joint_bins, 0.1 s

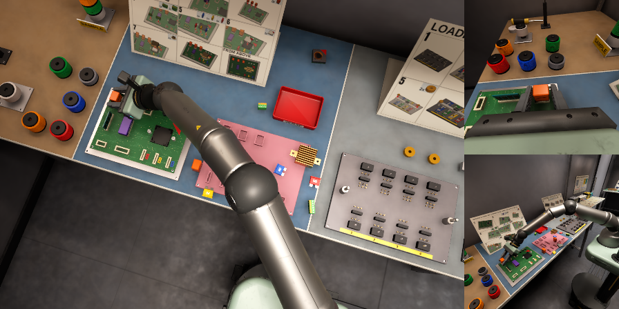R joints -44 65 13 60 -118 -28 -95, 477 699 39, -1 81 -58, 100 1 -1, 37. Torso joints 526. Base. Camera 177 256 1048, 23 7 -97, 31 -95 0

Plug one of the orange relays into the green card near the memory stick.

128 128 128 128 128 128 128 90 128 128 128 128
